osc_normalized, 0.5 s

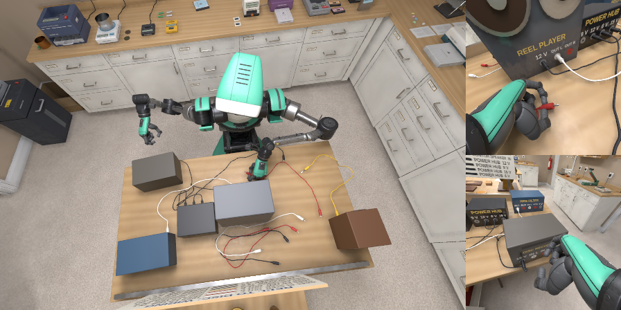R 251 -462 155, 28 39 -87, 82 -58 0, 14, tips 17 27 106, 18 67 108, 6 43 74, -10 40 66, -21 39 60. L 460 10 5, -6 -41 -91, -100 8 3, 1, tips 18 -34 106, 25 -55 108, 7 -46 62, -10 -44 56, -22 -42 51. Base. Camera 845 -70 1110, -43 0 -90, 11 99 -5

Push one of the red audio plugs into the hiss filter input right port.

[0.000, 0.000, 0.000, 0.000, 0.000, 0.000, 0.70, 0.000, 0.000, 0.000, 0.000, 0.000, 0.000, 0.000, 0.000, 0.000, 0.000, 0.000, 0.000, 0.000, 0.000, 0.000, -0.002, -0.091, -0.040, 0.000, 0.000, 0.000, 1.00, 0.000, 0.000, 0.000, 0.003, -0.006, 0.006, 0.000, 0.000, 0.000, 0.000, 0.000, 0.000, 0.000, 0.000, 0.000, 0.000, 0.000, 0.000]
